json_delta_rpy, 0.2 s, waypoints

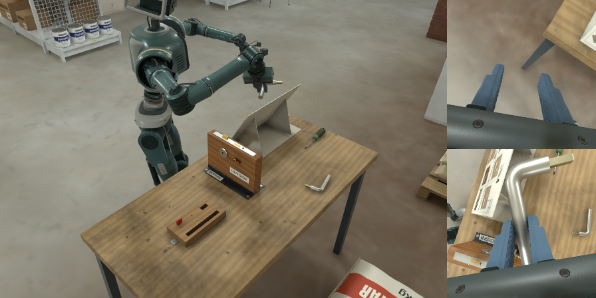R 479 -302 426, 26 45 -86, 95 -28 14, 18. L 541 378 185, 52 -24 -82, -41 -91 0, 43. Base. Camera 293 -1632 1131, 2 80 -60, 100 -2 0

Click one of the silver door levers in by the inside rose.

{"right": {"position": {"x": -0.5, "y": 6.0, "z": -0.2}, "rotation": {"roll": 0.0, "pitch": -0.3, "yaw": 0.7}, "grip": 0.00}, "left": {"position": {"x": -1.1, "y": -4.7, "z": 4.1}, "rotation": {"roll": -1.0, "pitch": 0.5, "yaw": -0.3}}}
